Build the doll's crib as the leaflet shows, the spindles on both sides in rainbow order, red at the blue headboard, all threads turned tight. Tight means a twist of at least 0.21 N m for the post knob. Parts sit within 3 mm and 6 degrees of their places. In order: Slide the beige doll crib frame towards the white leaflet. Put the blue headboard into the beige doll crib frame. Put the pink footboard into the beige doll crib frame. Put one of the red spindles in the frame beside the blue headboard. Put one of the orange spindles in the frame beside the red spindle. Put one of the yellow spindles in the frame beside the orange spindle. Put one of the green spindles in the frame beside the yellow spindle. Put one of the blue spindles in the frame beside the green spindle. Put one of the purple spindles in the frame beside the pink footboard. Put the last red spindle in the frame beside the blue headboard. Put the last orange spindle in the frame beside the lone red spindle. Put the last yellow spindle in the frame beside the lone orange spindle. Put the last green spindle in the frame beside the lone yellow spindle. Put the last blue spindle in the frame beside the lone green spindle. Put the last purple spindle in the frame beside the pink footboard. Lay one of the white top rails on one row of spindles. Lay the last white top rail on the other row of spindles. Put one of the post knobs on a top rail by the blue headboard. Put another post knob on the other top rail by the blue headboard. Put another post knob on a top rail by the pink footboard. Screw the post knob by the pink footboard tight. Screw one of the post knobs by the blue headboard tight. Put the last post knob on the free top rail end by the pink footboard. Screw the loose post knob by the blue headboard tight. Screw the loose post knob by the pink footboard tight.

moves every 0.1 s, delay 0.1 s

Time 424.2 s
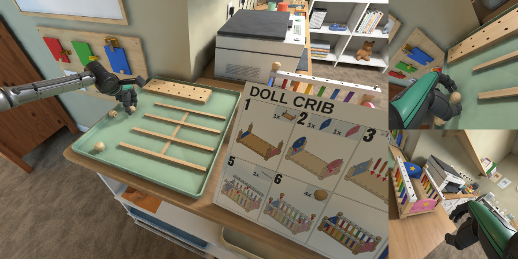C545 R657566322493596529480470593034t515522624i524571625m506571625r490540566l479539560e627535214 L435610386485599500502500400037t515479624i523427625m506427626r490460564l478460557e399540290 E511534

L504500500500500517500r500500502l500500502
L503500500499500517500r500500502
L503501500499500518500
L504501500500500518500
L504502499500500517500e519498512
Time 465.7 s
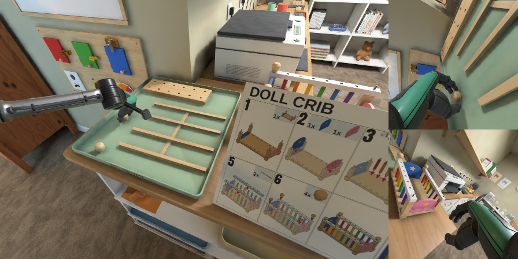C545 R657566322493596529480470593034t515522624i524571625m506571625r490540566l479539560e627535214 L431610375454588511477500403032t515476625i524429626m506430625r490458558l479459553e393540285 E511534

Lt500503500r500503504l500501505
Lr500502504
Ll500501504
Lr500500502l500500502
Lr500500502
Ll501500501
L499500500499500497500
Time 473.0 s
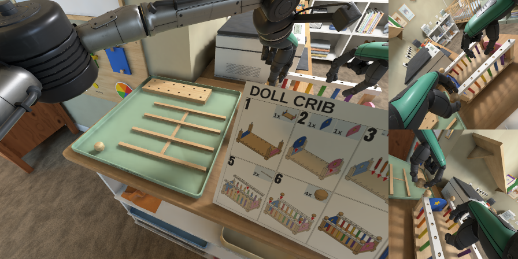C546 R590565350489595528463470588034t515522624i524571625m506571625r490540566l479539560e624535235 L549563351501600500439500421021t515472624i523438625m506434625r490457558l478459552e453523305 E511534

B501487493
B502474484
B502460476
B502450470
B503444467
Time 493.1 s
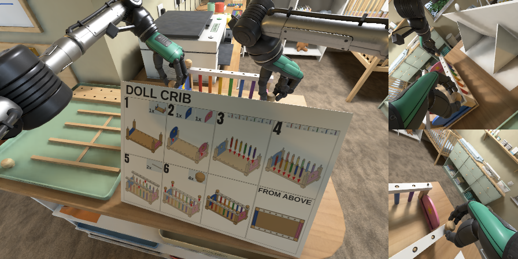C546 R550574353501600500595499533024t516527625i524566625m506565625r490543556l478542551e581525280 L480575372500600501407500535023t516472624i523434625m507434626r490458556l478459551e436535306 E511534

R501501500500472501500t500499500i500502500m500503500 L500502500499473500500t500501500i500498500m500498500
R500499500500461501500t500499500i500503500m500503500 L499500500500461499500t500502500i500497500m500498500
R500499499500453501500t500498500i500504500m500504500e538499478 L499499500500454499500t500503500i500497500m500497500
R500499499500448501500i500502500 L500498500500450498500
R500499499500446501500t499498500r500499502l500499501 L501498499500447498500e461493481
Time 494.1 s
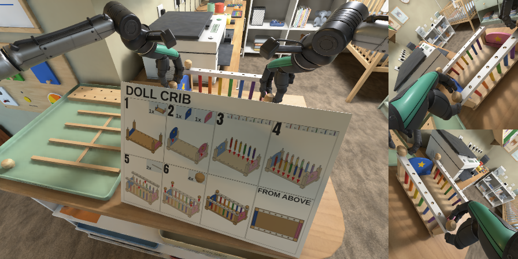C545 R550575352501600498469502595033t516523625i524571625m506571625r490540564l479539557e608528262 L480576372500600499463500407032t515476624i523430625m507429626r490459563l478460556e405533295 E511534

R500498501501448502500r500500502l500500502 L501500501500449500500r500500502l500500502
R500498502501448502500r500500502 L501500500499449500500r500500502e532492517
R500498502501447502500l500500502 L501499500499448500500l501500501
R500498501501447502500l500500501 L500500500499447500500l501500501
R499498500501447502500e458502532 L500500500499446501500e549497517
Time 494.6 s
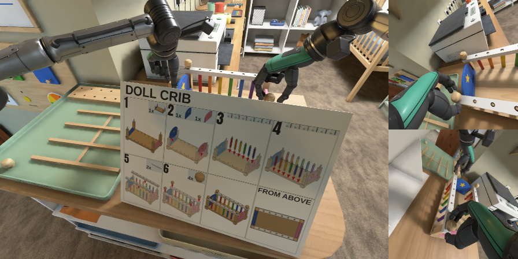C546 R550574353500600500403500526033t516523625i524571625m506571625r490540566l478539560e600536269 L480575372502600501557500418033t515477624i523429625m507429626r490460566l479460559e420531302 E511534

R499499500500449501500 L500501499499448501500
R499499500500465501500 L501500498499465501500
R498499499 L500500498499484501500
R500499499500497499500
hold
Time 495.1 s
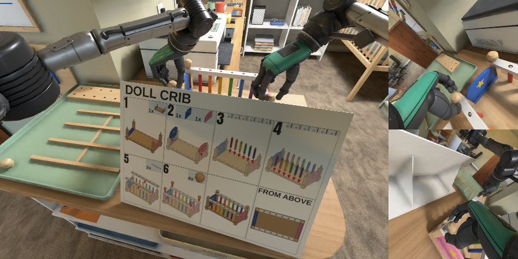C546 R550575352500600500401500485033t516523625i524571625m506571625r490540566l478539560e585535279 L480575372500600501585500447033t515477624i523429625m507429626r490460566l479460559e434530306 E511534

R500499500
hold
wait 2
R500500500
hold
hold
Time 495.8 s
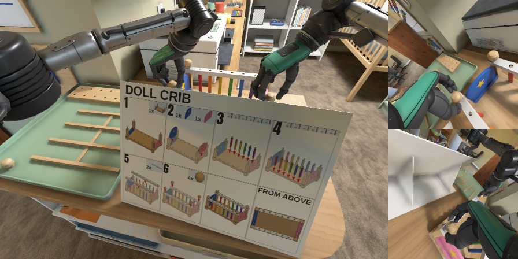C546 R550575353500600500401500486033t516523625i524571625m506571625r490540566l478539560e584535279 L480575372500600500585500447033t515477624i523429625m507429626r490460566l479460559e434530306 E511534

hold
R501499500501501500500t499506500i500496501m501496501 Lt500496500i500503500m500506499
L500499499500501500500
R500499500500502500500i499494500m500495500 L500499499500502500500t500496500i500503500m500505499
Rt500503499i499497499m500498499 L500500500500502500500t500497500i500503500m500502500
R499500500500502500500t501508497i499496498m500496498r500500498l501501498 L500500500500502500500i500503500m499500500
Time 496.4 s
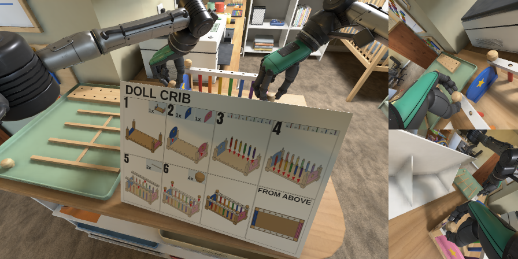C546 R550574353500600500401500488023t515528624i524566625m506567625r490540566l478539559e585535279 L480575372500600500584500445024t515473624i523433625m507434625r490460566l479460559e434530306 E511534

R500500500500505500500t501514496i499494498m500495498r500500497 L500500500500505500500i500499500m500501500
R501500500500522500500t501516496m499494498l501500497 L500499500500521500500t500492498i500502499m500504498r500500498l500500499
R500499500500540499500t502516496i499493499m499493498r500500497l500500498e545501472 L500499500500540500500t501486496i499506498m500507497r500500497l500500497e462498491
R500499499500550499500i499492498r500500497l500500498 L499499500501551500500t501488497i499505499r500500497
R500500499500552500500t501514496r500500497l500500498 L499499500501553500500t501487496i499505499m500507498r500500497l501499498
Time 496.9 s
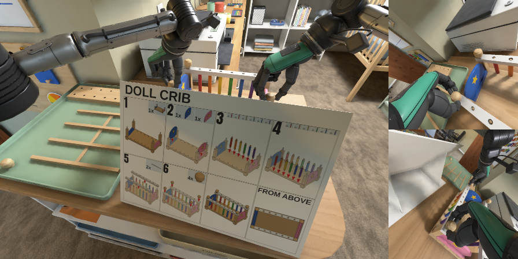C546 R550574353501600499406501533021t515530624i524566625m506566625r490540562l479540556e599535270 L480575372500600500551500414021t516471624i523434624m506435625r490460563l479460556e421530303 E511534

R500500500501552500500t501512496i499493498m500494498r500500497l501501498e529487473 L499499501501552500500t500486496m500508498r500500497l501499498e459503483
R500500500501552500500t501510497i499495498m500496498l500501498 L499498501500551500500t500485496i500506499r500500497l500499498
R501500500500551500500t501509498i499495499m501497499r500501497l500501498 L499498501501550500500t499485496r500500497l500500498
R501500500500551500500l500500498 L500499501501550500500
R501500500500551500500t501511497i499494499m500495499l500501498 L500499501501551500500t499487496r500499497l500499498
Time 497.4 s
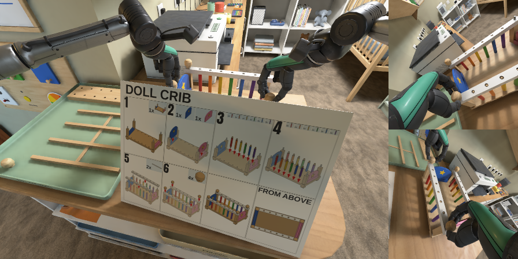C546 R550574353500600499466501594021t515530624i524566625m507566625r491541558l479541552e608528261 L480575372499600500466499406021t516470624i524434625m506435625r490460559l479459553e406533295 E511534

R501501501500552499500t501510497r499501499e486483511 L499499501500552500500t499488496
R501501501500553499500t501509497m500495498r499501499 L499500501500552500500t499489497i499504499m500507498l500499498
R501500501500554499500t501508498i499495499m500497499 L500500501500552500500t499491498m500506498r500499499
R501500500500554499500m500498499r500501499 L500501501500552500500
R501500500500553499500t500510498e461494527 L501501500500553500500t498492498r499499499
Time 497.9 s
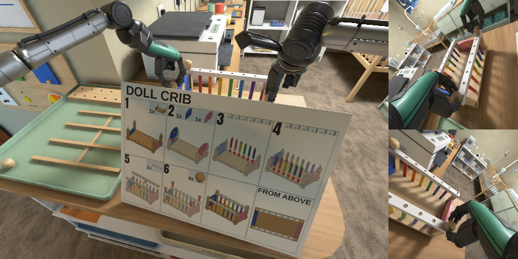C545 R550575353499600500553500585022t515529624i524565626m506565625r490542556l478542551e597523270 L480575372499600500405499469021t516470624i524434625m507435626r490458556l478458551e412538299 E511534

R501500500499549499500 L501501499500549500500i499504499r499499499
R501500500499545499500 L501502499499545500500
R500500500499537500500t502509498i499497499m500501500 L501502499499537501500t499492498
R500500500500522500500t504509498i499498499m500499500 L501502498499522501500
Rt505508498m500499500
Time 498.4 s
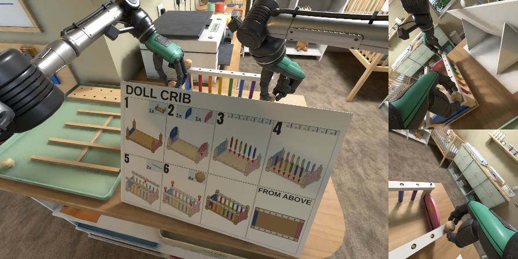C546 R550575353500600500595500533022t512528624i524565625m506564624r490543556l478542551e581523279 L480575372501600500407501536021t514472624i523435625m507436625r490457556l478458551e435535306 E511534

L500501499500501501500t501490497
R500500501499500500500t505510498
Rt504511497i499497499 L500501499
Rt504512497i499496499m500499499 Lt502488497
Rm500498499 Lt502487497i500504499m499506497
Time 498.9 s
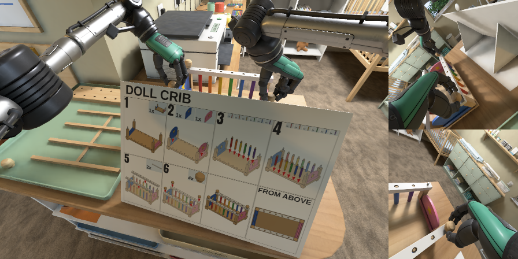C546 R550575353501600500595499531021t513528624i523565625m506563624r490543556l478542551e581523280 L480575372501600501407501537021t514471624i524435625m506436625r490457556l478458551e436535306 E511534

R501500500 Lt502488497
Rt502505499i500498500m500499500 Lt501495499i500502500m500503499
R501500501500498501500t500499500i500501500m500501500 L500501499499498501500t500501500i499500500m501500500
R501500501500487501500t500499500m500502500e511495495 L500501500499487501500t500501500i499499500m501499500e478502496
R500501501500473501500t500499500i500502500m500503500 L499501500500473500500t500502500i500498500m500498500
R500500500499461501500t501499500i500503500m500503500 L499500500500461499500t500502500i500497500m500497500
R499500499499454501500t500498499i500504500m500504500e538500478 L499498500500454499500t500503500i500497500m500497500
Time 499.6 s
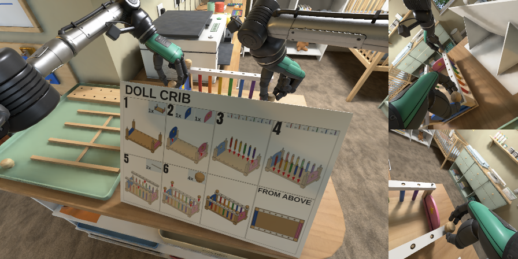C546 R550575353501600500585499552027t513524625i523567625m506566624r490543556l478542551e588522276 L480575372499600500401499515026t514474624i523433625m506433625r490457556l478458551e422537303 E511534

R500499499500449501500 L500498500500449499500i500497500
R500500499500446502500t500498500r500499501l500499501e538504472 L500498499501447498500i500499500e459492480
R500500499500445502500t501499501m500501501r500497503l500499504 L501498499501447498500t501501500m500498500r500501502l500501502
R499499500500446502500m500501501r500498506l500499503 L501497499500448498500r500501504l501502503
R499499500500448502500m500501501l501499505 L502499499500449498500r501503505l501502506
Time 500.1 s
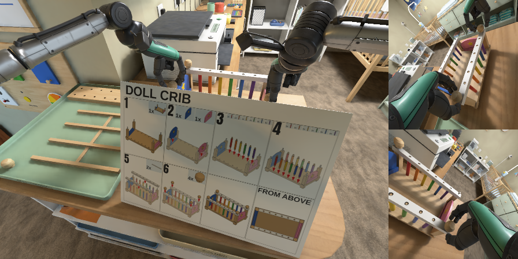C545 R550575353501600499505501600033t514522625i523570625m506570625r490540560l478540554e605525264 L480576372499600499432499427032t514476624i523430625m507430625r490458558l478459553e405534295 E511534

R499499501501448502500t501501500r500500503l501499504e512512490 L501499500500449499500i500499500r500501506l500501503
R500499501501448502500r500500502l501499504 L501499500500450499500
R500498501501448502500i500501500r500500502l500500502 L501499500500450500500r500499503l500500502e523490513
R500498501501448502500r500500502 L501500499500449500500r500500502
R499498501500448502500r500500502l500500501 L501499500500448500500r500500502
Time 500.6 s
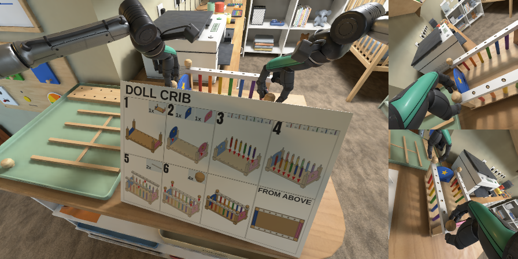C546 R550575353502600500426502567033t515523625i523571625m506570625r490540564l479539559e606532264 L480575372501600500513500401032t514477624i523429625m507429625r490460565l478460558e412530298 E511534

R499499500500447502500r500500502 L501500500499447500500l501500502e545494518
R498499500500448502500 L501500500499447500500
R499500500500449502500 L500500499499449501500
R499499500500463501500 L500501498499463501500
R498498499500482501500 L500501498499482501500
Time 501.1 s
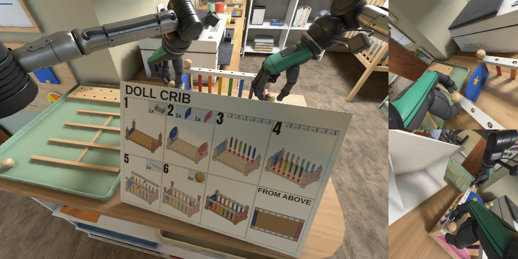C546 R550575353500600500400500494033t515523625i523571625m506570625r490540566l479539560e586535278 L480575372501600501580500440032t514477624i523429625m507429625r490460566l479460559e433530305 E511534

R499498499 L500499498
hold
R500499500500500499500
hold
hold
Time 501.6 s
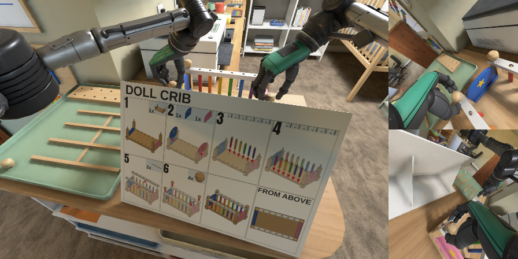C546 R550575353500600500401500486033t515523625i523571625m506570625r490540566l479539560e584535279 L480575372500600500585500447032t514477624i523429625m507429625r490460566l479460559e434530306 E511534

hold
R501500500500501500500t500502500m500499500 Lm500501500
Rt500506500i500496500m500495500 L500500500500501500500t501496500i500504500m500505500
R500500500500502500500m500495500 L500500500500502500500
R500500500500502500500t500504500i500496500m500496500 Lt500496500i500504500m500505500
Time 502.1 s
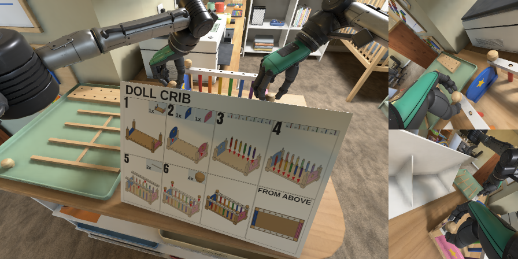C546 R550575353500600500401500487025t515527625i523568625m506567625r490540566l479539560e585535279 L480575372500600500584500446026t515474624i523432625m507433625r490460566l479460559e434530306 E511534

R500499499500502500500i500501500m500499500 L500499500500502500500t500497500i500504500
R500499499500505500500t501508498i500498500m500497499r500500499l500500499 L500499500500505500500t500497499i500502499m500502499
R500500500500521499500t501514496i499495499m500494497r500500497l500500497e528500484 L500499500500521500500t501490498i500504499m500504498r500500497l500500498
R500500500500540499500t502516495i499493498m500492497l501500497 L500499500500539500500t501485496i499506498m499507497e461497490
R500500498500550500500t502513496m500494497r500500497 L499499499501550500500r500500497l501500497
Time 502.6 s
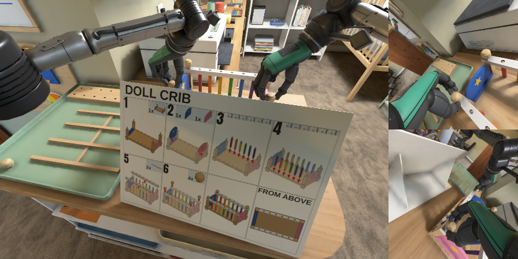C546 R550575353501600499401501515021t515530624i523567625m506565625r490540564l479539557e594535273 L480575372500600500566500425021t515471624i523435625m506435625r490460564l479460558e426529304 E511534

R500499498501553500500t502513496i499493498m499493498r500500497l501501498 L499499499501553500500t501485495i499507498m500508497r500500497
R499500499501552500500r500500497l500500498e530487473 L499499500501552500500l501499498e459503483
R499500499501551500500t502515496i499492498m500492498r500500497l500500498 L499498500500551500500t500485496r500500497l500500498
R500500500500551500500r500500497l500500498 L499498500500551500500l500500498
R500500500500551500500t503514496i499494499m500493498l500501498 L499499500501551500500r500499497l500500498
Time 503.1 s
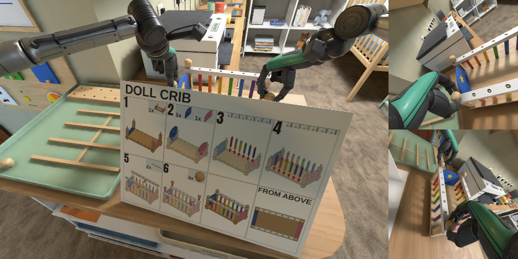C546 R550574353500600499458501591020t514530624i524566625m506564625r490540559l479540554e608528261 L480575371499600499474499404020t516470624i523435625m506435625r490460560l479460554e408531296 E511534

R500500500500552499500t503513496m500494498r500501498l500501498e493482504 L499499501501551500500
R500500500500552499500t502512497i499495499m500495498l500501498 L499499501501551500500t499486496r500499498l500499498
R500500500500553499500t502511498i499495499r500501499e478485518 L499499501500552500500
R500500501500553498500t502510498i500496499m500496499r499501499l500501499 L499500501500552500500t499487496r500499498
R500500501500554498500t502509498m500497499 L500500501500553500500i499507499m500507498l500499499
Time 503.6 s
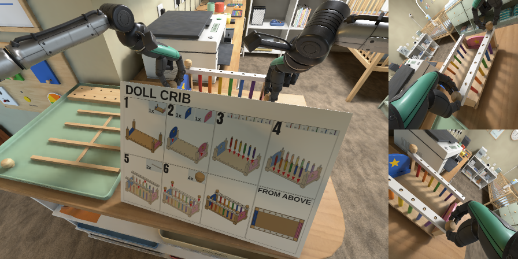C546 R550575353499600500536501593021t515529625i524566625m506564625r490541557l478541551e600521267 L480575372499600500412499452021t516470624i523435625m506435625r490458557l478459552e408536297 E511534

R500500501500553498500t501508498i500498499m500498499r500502499e460494527 L500501500500552500500t499488497r499499499
R501500501500550498500t501506498 L500501499499549500500r499499499
R501500501499545498500i499499500m500499500r500501501l501499501 L500501499499545500500t499490497i499506498
R500500500499538499500t503508498m500498500 L501502499499538501500t499492498i499505499m500506498
R500500500500523499500t504513497i499498499m500497499 L501501498500522501500t500493498i500504499m500505498
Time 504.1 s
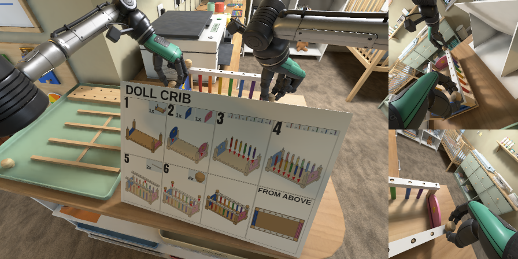C546 R550575353499600500592501538022t513528624i523566625m506564625r490543557l479541552e582521278 L480575372501600500405501531021t515471624i523435625m506435625r490457556l478458551e432536305 E511534

Rt504514497i500496499m500496499r500500499l500501500 L500501498500508501500t500492498m500505498
Rt504513497i500497499l500501499 Li500502500
hold
Rt504511497 Lt502492498i499502499
Rt502505499i500499500m500498499 Lt501496499i500501499m500502499
R501500501499498500500t500499500i500501500m500501500l500500501 L500501500500498500500t500501500i501500500m500499500
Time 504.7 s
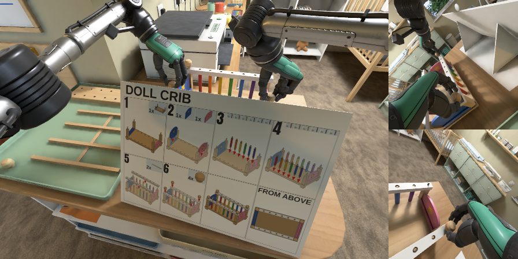C546 R550575353500600501595500531022t514528624i524565625m507564625r490543556l478542551e580522279 L480575372500600500407500538022t513472624i524436625m506435625r490457556l478458551e436535306 E511534

R501500501499487500500e510495495 L500501500500487500500t500501500i500499500e476502496
R501500500500472500500t500499500i500502500m500502500 L500500501500471500500t500502500i500498500m500498500
R501499499500460500500t500499500i500503500m500503500 L499499500500460499500t500502500i500497500m500498500
R501500499500453500500t500497500i500504500m500504500e539498477 L499499500500452499500t500504500i500496500m500496500
R501499500500449501500i500502500 L500498500500448498500t500503500m500497500
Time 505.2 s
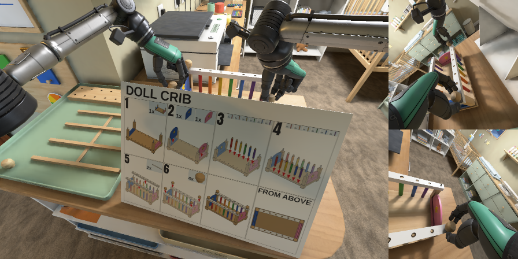C545 R550575353500600500562500578030t513524625i524570625m507569625r490543556l478542552e592520273 L480576372499600500402499480031t513476624i524431625m506430625r490457556l478458551e417537301 E511534

R500499500500447501500m500503500r500500501 L501498500500447498500e461491480
R500499500500446501500t501499500r500498503l500500501 L501497499501447498500t501501500r500501504l501502502
R500500500501447501500r500498506l501497503e526509478 L501498499501448498500r500501503l500501503
R501499500501448501500i500501501r500500504l500499503 L502498499501450498500t501500500r500502506l501502506
R501499500500450501500t501500500r500500503l500499502 L502499499500451499500t501500500r500501504l500501504
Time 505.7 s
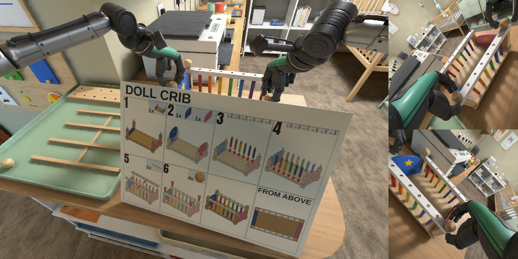C545 R549575353501600499485501599033t514523624i524570625m507571625r490541561l478540555e606524262 L480576372500600500448500415033t514477624i524430625m506429625r490459560l478460555e405532294 E511534

R501500500500450501500r500500502l500500502 L502500499499451499500l500500502
R501500501500450502500r500500502 L501500500500451500500r500500502l500500502
R501500501500449502500r500500502l500500502 L501499500500450500500r500500502l501501503e530492516
R500499501500448502500r500500502 L501499500500449500500r500500502
R499500500500447501500l500500502e469511528 L501500500499447500500r500500502
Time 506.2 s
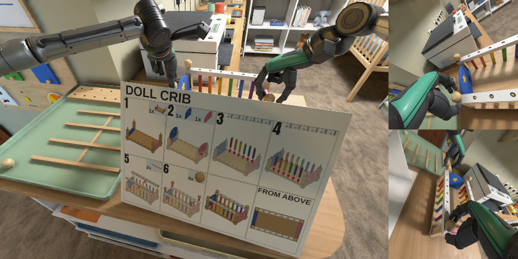C546 R550575353501600499415501553033t515523624i524571626m507571625r490541565l478540557e603533266 L480575372501600500531500405033t515477624i524430625m506429625r490459564l479461559e415528300 E511534

R499499500501448501500r500499501 L501500500499447500500
R499499500501449501500r500499501l501500501 L501501498499449500500e550499513
R499500499500463501500 L500501497499463500500
R498499499499481500500l501499501 L500499498499482501500
hold
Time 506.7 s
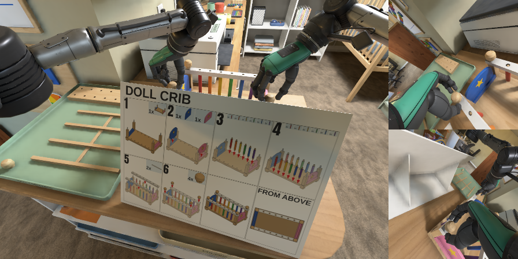C546 R550575353499600500401499486033t515523624i524571626m507571625r490540566l479539559e585534279 L480576372501600500585500447033t515477624i524430625m506429625r490460566l479461560e434529305 E511534

L501499499
hold
hold
R500500500500501500500t500502500i500497500m500499500 Lm500501500
R500500500500502500500t500505500i500493500m500495500 L500500500500501500500t500496500i500504500m500505500
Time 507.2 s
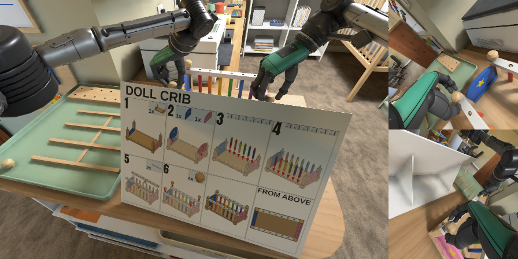C545 R550575353500600500401500486031t515524624i524569626m507570625r490540566l479539560e584534279 L480576372500600500585500447032t515477624i524430625m506430625r490460566l479461560e435529306 E511534

R501499500500502500500t500505500 L500500500500502500500
R500499499500502500500t500504500m500495500 L500500499500502500500t500496500i500504500m500505500
Rt500504499i499496499m500499499 L500499499500502500500t500496500i500503500
R500500500500505500500t501508497i499494498m500497498r500500497l500500498 L500499500500505500500t500499500i499501500m500501500
R501500500500522500500t501510497l501500497 L500499500500521500500t501493498i499503499m500504498r500500499l500499498
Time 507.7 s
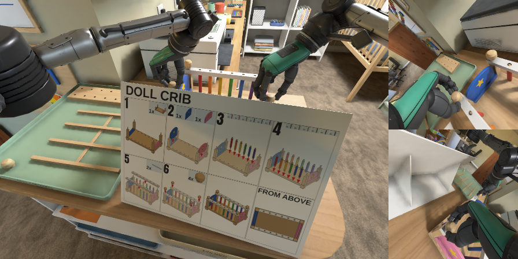C545 R550575353500600500400500493022t515528624i524564626m507565624r490540564l479539558e586535278 L480576372500600500581500441024t515473624i524434625m506434626r490460566l479461560e433529305 E511534

R501500500500540499500i499494498m500497499r500500497e546500472 L500499500500539500500t501487496i499506498m500507497r500500497l501500497
R501499499500550499500t501512497i499493498m499496499r500500497l501500497 L500499499501550500500t501485496i499507498m500507497l501500497e452498486
R500499499500553500500t502514497i499491498m499494499r500500497 L499498500501553500500t500490498i499505499m500506498r500500497l501499497
R500499500501553500500t502515496i498490497m500494498r500500497l500500498 L499498500500552500500t500489498i499506499m500507498r500500497l501499497
R500500500501551500500m500494498r500500497l500500498 L499499500500551500500t500486496i499507498m499508497
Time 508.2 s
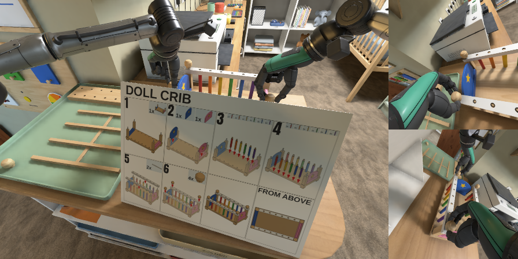C545 R550575353501600499424501565021t514529624i524564626m506565625r491539560l479539555e605532264 L480576372499600499517499401021t516471624i523435625m507435625r490460561l479460555e413529299 E511534

R500500500501550500500t503513497i498492498m500496499l500500498 L500499500501550500500r500499497l500500498e473506486
R501500500500551500500t502511497i499493498m500497499r500501498l500501498 L499499501501550500500t499489497i500506499m500506498l500500498
R501500500500551500500t502510497e493480504 L499499501501550500500t499491498r500499497
R501500501500551499500t502508498i499494498m500498499r499501499l500501499 L499499501500550499500t499492498i499505499l500499498
R500500501500551499500r499501499l500501499 L499500501500550500500t498493498m500505498r500499498
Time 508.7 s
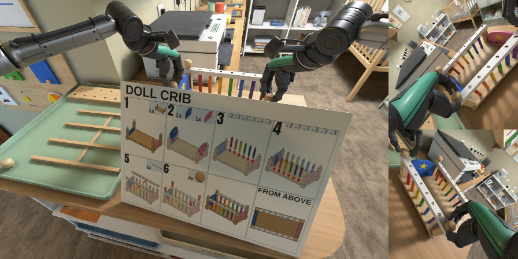C546 R550575353500600500500500600021t515529624i524564625m506565624r490540558l479540552e605522263 L480575372499600500435499424021t516471624i524435626m506435625r490459557l479460552e405533294 E511534

R500500500500553499500e471486522 L500500501500551500500t498494498i499503498m500504498
R501500500500553499500t501511497r500501499l500501499 L500501500500552500500t498495499i500504499r500499499l500499499
R501500501500553499500t502512497i498493498m500497499r500502499 L500501500499552500500l500499500
R500500501500550499500 L500501499499549500500t499491497i499506498m500506498
R501500500499546499500t502513497e460500522 L501502499499545501500t500491497i499507498
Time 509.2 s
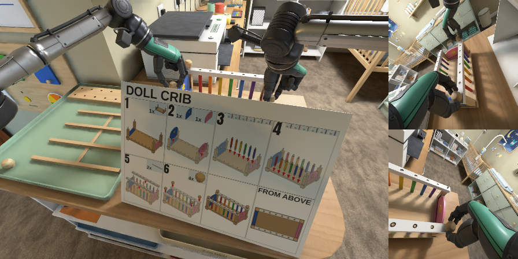C545 R550575353500600501582500557021t514528624i524563625m506564624r490543556l478541551e589519275 L480575372501600500400501509021t514470624i524434625m506435625r490458556l478458551e420537302 E511534

R501500500499539499500m500498500 L501502499500539501500
R500500500499524500500i499494499m500499500 L500501498500524501500
Lt502486496i499507498m499507497
Rt503512497i499495499 Lt503485496
R501500499500500500500t503510498i499496499m500499500 L500501499500500501500
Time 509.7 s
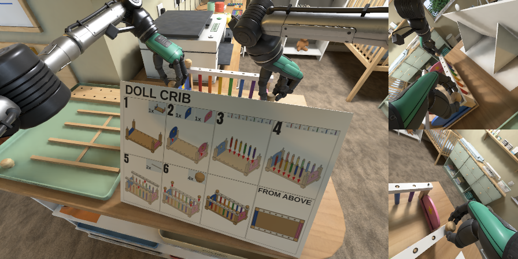C546 R550575353500600500595500531021t514528624i524563626m506564625r490543556l478541551e579520279 L480575372501600500407501537020t512471623i524436625m506436625r490458556l478458551e436535306 E511534

Rt503509498 Lt504485496
R501500500t503508498i500496499m500501500
Rt502507498i500497499
Rt501504500i500499500m500500499 Lt502493498i499503499m500503499
R500500500500499501500t500501500i499500500m500499500 L500501499500499500500t500501500i500499500m500499500
R500500500500488501500t500499500i499501500m500501500 L499500500500488500500e477502496
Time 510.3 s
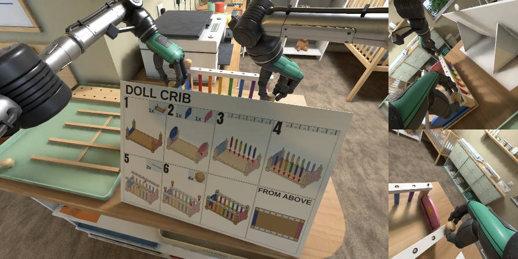C546 R550575353501600500595499531023t514526625i524564626m506565624r490543556l478541551e580520279 L480575372501600500407500538021t512472623i524436625m505436625r490458556l478458551e436535306 E511534

R501500500500473501500t500499500i500502500 L499500501500472500500t500501500i500498500m500498500
R500500499499461500500t500498500i500503500m500503500 L499499500500460500500t500501500i500498500m500498500
R500500499500453500500t500498500i500504500m500504501 L499499500500453499500t500503500i500498500m500498500e444502481
R500500500500449501500t500497500i500505500m500504501r500498503l501498502e540502475 L500498500501449499500t500502500i500498500m500498500
R500500499500448501500t500499500r500498506l500498505 L500498500501448498500
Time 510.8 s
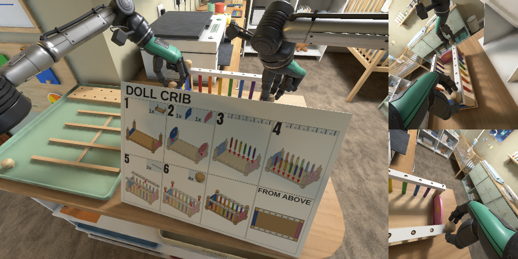C546 R550575353501600500556500583031t514523625i523569626m506569625r490542557l479541551e595519271 L480576372499600499404498473028t512475624i524431625m505432625r490458556l478458551e412536299 E511534

R500499499500448501500m500502500r500500505l500499504e533505474 L501497499501449498500
R499499499500448502500r500500503l500500503 L501498499500449498500t501501500m500499500r500502502l500501501
R500499500500449502500r500500502 L502499499500450498500t502501500i500499500m501498500r500502506l500501503
R500499500500450502500r500500502l500500502 L502499499500451499500t502502501l500501503
R500500501501451502500r500500502 L502500499500451499500t502501501i500498501l501502505
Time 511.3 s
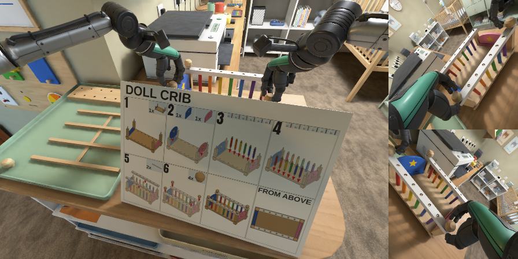C546 R550575353501600499480501598034t514522625i524571626m506571625r490541563l478540556e607525262 L480576372500600499452499412031t513476624i524431625m506430625r490460560l478459553e405531295 E511534

R500499501501450502500r500500502l500500502 L502499500500451500500r500500502l500501503e522490512
R500499500500449502500r500500502 L501500500500450500500r500500502l500500503
R499499500500448502500l501500501 L501499500500449500500r500500502l500500502
R499500500500447502500r500499501l501500501e472513527 L500501499499448500500r500500502l501501502e542494517
R499500501500447501500 L500500499499447500500r500500502l501500501
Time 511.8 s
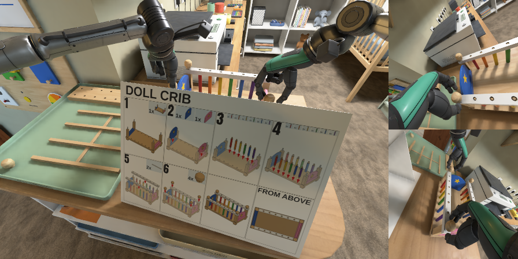C545 R550575353501600500412501548034t514522625i524571626m506571625r490541565l479539559e601534268 L480576372501600500536500407033t515477624i524429626m506430625r490460564l478461558e419527301 E511534

R499498501500448501500 L500500499499448500500l501500501
R498499499500460501500 L501500498499459501500l500500501
R498499498500479501500 L501500499499478501500
hold
R500499499500499499500 L500499498
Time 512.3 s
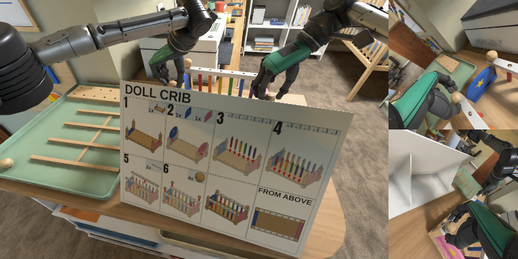C546 R550575353499600500401499486034t514522625i524571626m506571625r490540566l479539559e585534278 L480575372501600500585500447033t515477625i524429626m506430625r490460566l479461560e434528305 E511534

hold
hold
hold
L500500500
hold
